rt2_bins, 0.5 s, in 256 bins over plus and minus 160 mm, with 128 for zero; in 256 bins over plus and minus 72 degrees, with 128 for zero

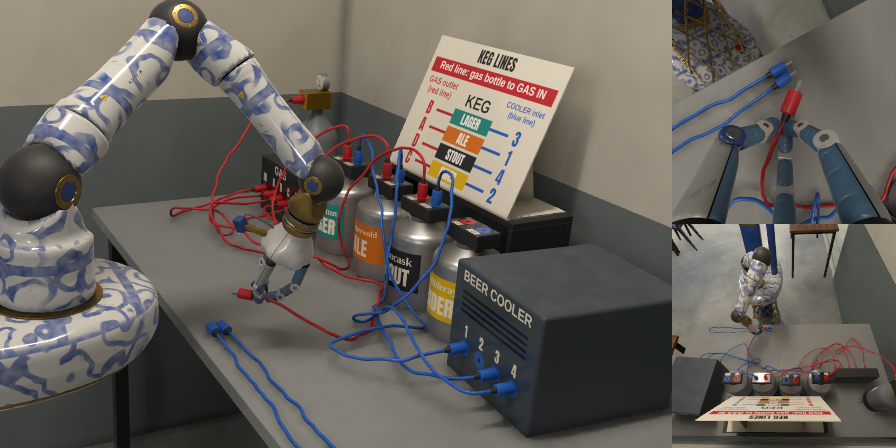R 439 76 850, -21 35 -91, 85 53 0, 4, tips 0 -13 147, 5 5 148, -7 6 146. Base. Camera -122 -1206 1478, 45 83 -33, 89 -46 6

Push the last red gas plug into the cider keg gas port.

0 124 142 137 129 129 132 255 128 128 128 128 128 128 128 128 128 128 128 128
